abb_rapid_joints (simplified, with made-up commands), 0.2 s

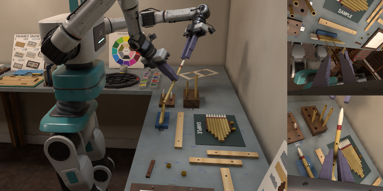R joints 135 1 -131 121 -125 39 88, 463 49 218, 61 30 -73, 71 -62 33, 11. L joints 95 33 -86 52 -48 104 -123, 518 163 290, -35 -57 -74, 55 -77 33, 24. Torso joints 395. Base. Camera 447 -1201 628, -9 92 -37, 100 9 -3
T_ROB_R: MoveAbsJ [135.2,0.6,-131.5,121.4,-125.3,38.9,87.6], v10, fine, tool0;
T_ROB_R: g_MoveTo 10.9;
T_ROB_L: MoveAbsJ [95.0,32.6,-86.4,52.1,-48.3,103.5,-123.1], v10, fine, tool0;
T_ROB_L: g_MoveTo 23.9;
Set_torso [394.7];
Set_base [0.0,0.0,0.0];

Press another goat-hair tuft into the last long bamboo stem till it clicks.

T_ROB_R: MoveAbsJ [136.2,1.3,-132.1,117.6,-105.2,31.4,62.1], v100, fine, tool0;
T_ROB_R: g_MoveTo 0.0;
T_ROB_L: MoveAbsJ [94.9,37.7,-88.9,63.9,-55.8,99.3,-128.1], v300, fine, tool0;
Set_base [0.1,0.0,0.0];
